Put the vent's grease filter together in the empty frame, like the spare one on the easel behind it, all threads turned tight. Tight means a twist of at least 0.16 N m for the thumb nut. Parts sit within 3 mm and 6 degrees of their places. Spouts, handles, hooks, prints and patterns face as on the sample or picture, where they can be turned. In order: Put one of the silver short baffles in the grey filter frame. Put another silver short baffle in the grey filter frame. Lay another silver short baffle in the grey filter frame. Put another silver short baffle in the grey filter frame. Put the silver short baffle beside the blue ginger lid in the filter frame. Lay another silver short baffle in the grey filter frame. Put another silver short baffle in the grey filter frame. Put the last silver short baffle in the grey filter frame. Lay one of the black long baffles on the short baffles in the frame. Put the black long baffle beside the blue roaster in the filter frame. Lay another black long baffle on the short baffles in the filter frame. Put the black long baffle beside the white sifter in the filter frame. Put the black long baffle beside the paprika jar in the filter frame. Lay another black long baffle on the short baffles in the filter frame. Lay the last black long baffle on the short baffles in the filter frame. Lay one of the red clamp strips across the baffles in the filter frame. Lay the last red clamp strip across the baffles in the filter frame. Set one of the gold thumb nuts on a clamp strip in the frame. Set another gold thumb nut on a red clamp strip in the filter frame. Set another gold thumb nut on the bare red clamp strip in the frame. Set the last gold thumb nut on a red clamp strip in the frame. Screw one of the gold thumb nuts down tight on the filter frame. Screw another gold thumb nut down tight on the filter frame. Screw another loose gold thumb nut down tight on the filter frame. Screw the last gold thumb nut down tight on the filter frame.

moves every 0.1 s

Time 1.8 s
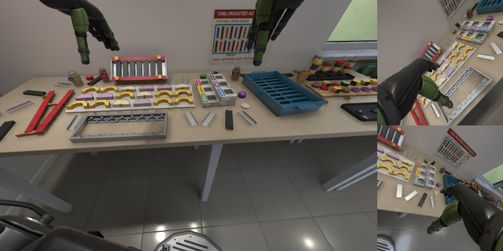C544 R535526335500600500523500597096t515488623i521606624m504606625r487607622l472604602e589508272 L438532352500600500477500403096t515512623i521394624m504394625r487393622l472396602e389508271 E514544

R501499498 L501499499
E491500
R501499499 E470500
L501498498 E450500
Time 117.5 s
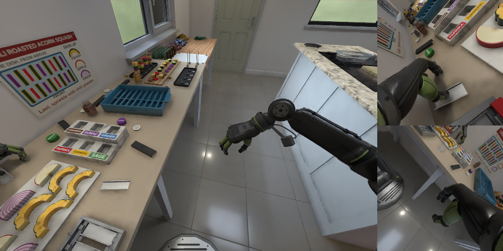C544 R543615331500600504400500498042t514518624i524575625m506575625r490540566l478539559e616578279 L322626321500600500461500408050t515487624i523422625m506421625r490460566l479461559e369572256 E500544

L501499499t500496500i501505500m500505500
Lt500496500i501505500m500505500
Lt500496500i500505500m500505500
Lt500496500i500505500m500505500
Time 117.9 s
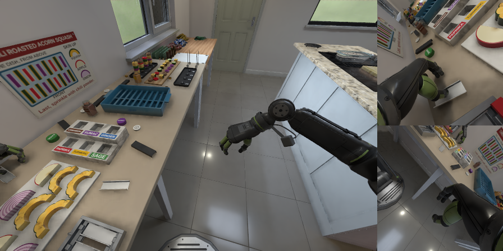C544 R543615331500600504400500498042t514518624i524575625m506575625r490540566l478539559e616578279 L322626321500600500461500408039t515482624i524428625m506428625r490460566l479461559e369572256 E500544

Lt500496500i500505500m500505500
Lt500495500i500505500m500505500
Lt500495500i500505500m500505500
Lt500495500i500505500m500505500
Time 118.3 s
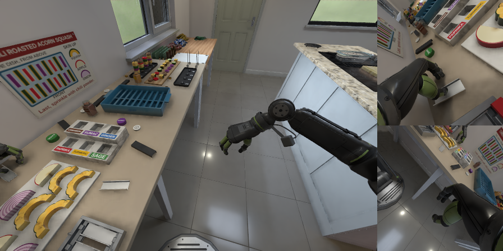C544 R543615331500600504400500498042t514518624i524575625m506575625r490540566l478539559e616578279 L322626321500600500461500408027t515477625i524435625m506434625r490460566l479461559e369572256 E500544

Lt500495500i500505500m500505500
Lt500495500i500505500m500505500
L502497499t500495500i500505500m500505500
Lt500495500i500505500m500505500
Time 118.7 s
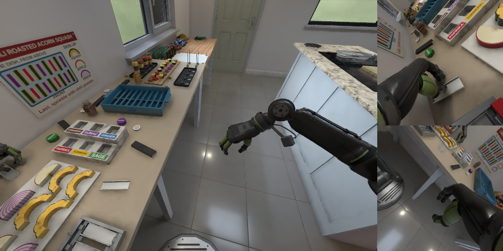C544 R543615331500600504400500498042t514518624i524575625m506575625r490540566l478539559e616578279 L322625321500600500461500408015t515471625i524441625m506440626r490460566l479461559e369572256 E500544

L501498498t500495500i500505500m500506500
Lt500501500i500499500m500497500
L501498499t500514500i500480500m500481500
Lt500526500i501470500m500469500
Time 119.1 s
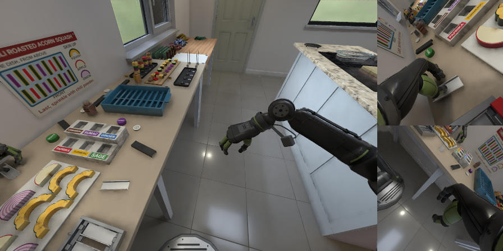C544 R543615331500600504400500498042t514518624i524575625m506575625r490540566l478539559e616578279 L322625321500600500461500408031t515477625i524431626m506431626r490460566l479461559e369572256 E500544

L502497499t500523500i499474500m500474500
Li499486499m500486499
L501497499
L501497499i500498500
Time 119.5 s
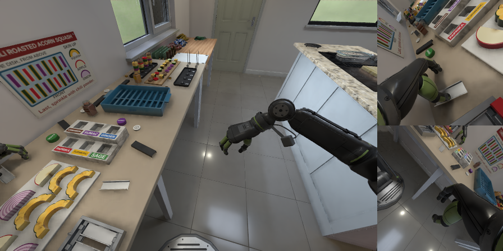C544 R543615331500600504400500498042t514518624i524575625m506575625r490540566l478539559e616578279 L322625321500600500461500408069t515495625i524411625m506411625r490460566l479461559e369571256 E500544

L501490499
L501481499
L501479499
L502482499
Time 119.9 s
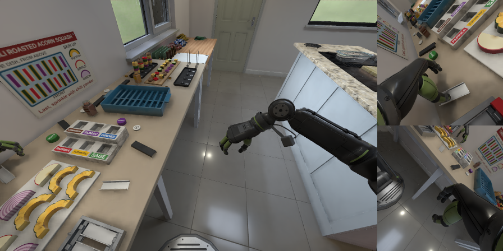C544 R543615331500600504400500498042t514518624i524575625m506575625r490540566l478539559e616578279 L322618321500600500461500408070t515496625i524411626m506411625r490460566l479461559e368569255 E500544

L502489499
hold
L501499499
hold
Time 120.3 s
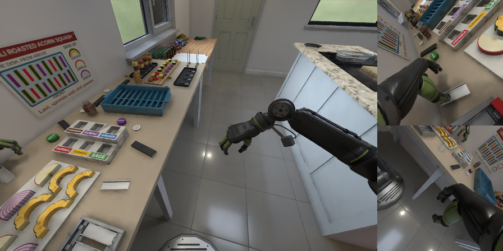C544 R543615332500600504400500498042t514518624i524575625m506575625r490540566l478539559e616578279 L322617321500600500461500408070t515496625i524411626m506411625r490460566l479461559e368568254 E500544

hold
hold
L504504501500501500500
L505510503500503500500
L504513503
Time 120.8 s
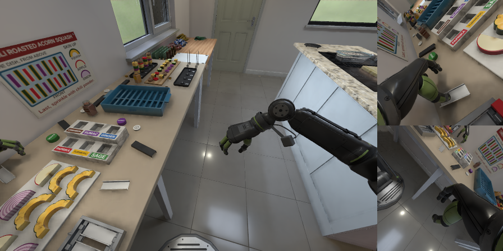C544 R543615332500600504400500498042t514518624i524575625m506575625r490540566l478539559e616578279 L323619322500600500459500409070t515496625i524411626m506411625r490460566l479461559e368569256 E500544

L503513501t500497500i500504500m500505500
L502511499
L502508498t500497500i500504500m500505500
L502504499t500497500i500504500m500505500
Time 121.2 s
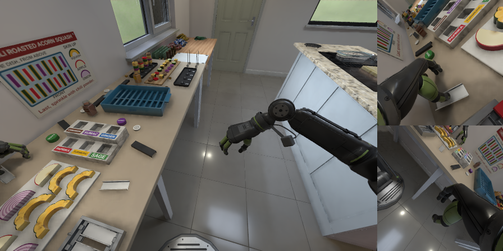C544 R543615331500600504400500498042t514518624i524575625m506575625r490540566l478539559e616578279 L323625322500600500459500409063t515493625i524415626m506415625r490460566l479461559e369572257 E500544

Li500504500m500505500
L501499499t500497500i500504500m500505500
Lt500497500i500505500m500505500
Lt500497500i500505500m500505500
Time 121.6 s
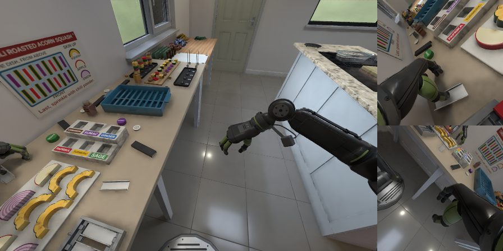C544 R543615331500600504400500498042t514518624i524575625m506575625r490540566l478539559e616578279 L323626322500600500459500409053t516490625i524420626m506422625r490460566l479461559e369572258 E500544

Lt499497500i500505500m500505500
Lt499496500i500505500m500505500
Lt500496500i500506500m500505500
Lt500495500i500506500m500505500
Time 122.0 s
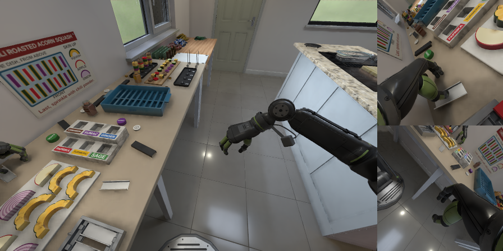C544 R543615331500600504400500498042t514518624i524575625m506575625r490540566l478539559e616578279 L323625322500600500459500409043t515485625i524427626m506428625r490460566l479461559e369572258 E500544

Lt500495500i500506500m500505500
Lt500495500i500506500m500505500
Lt500494500i500506500m500505500
Lt500494500i500506500m500505500
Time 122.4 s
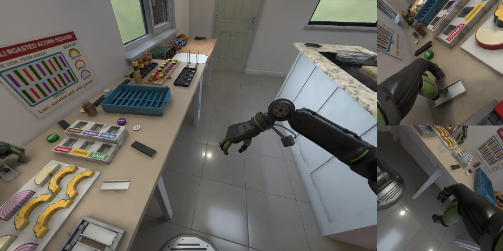C544 R543615331500600504400500498042t514518624i524575625m506575625r490540566l478539559e616578279 L323625322500600500459500409029t515479625i524435626m506435625r490460566l479461559e369572258 E500544

Lt500494500i500506500m500505500
Lt500493500i500506500m500505500
Lt500493500i500506500m500505500
Lt500493500i500506500m500505500
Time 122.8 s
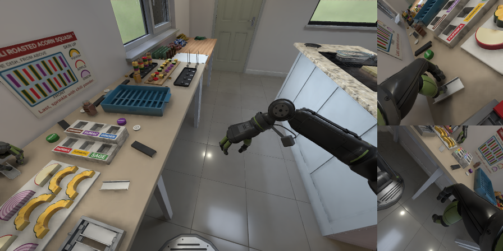C544 R543615331500600504400500498042t514518624i524575625m506575625r490540566l478539559e616578279 L323625322500600500459500409014t515471625i524442626m506441625r490460566l479461559e369572258 E500544

Lt500500499i500501500m500497500
L501497499t500513500i500480500m500481500
Lt500526500i501471500m500470500
L502497499t500523500i500475500m500475500
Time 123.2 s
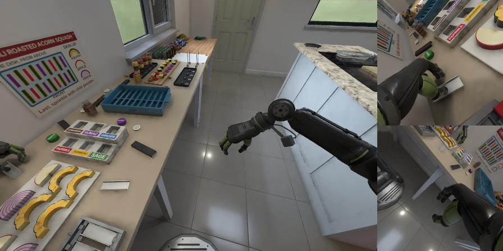C544 R543615331500600504400500498042t514518624i524575625m506575625r490540566l478539559e616578279 L323625322500600500459500409041t515481625i524427626m506425626r490460566l479461559e369572258 E500544

Li500484499
L501497499
L501497499
L502490499m500499500
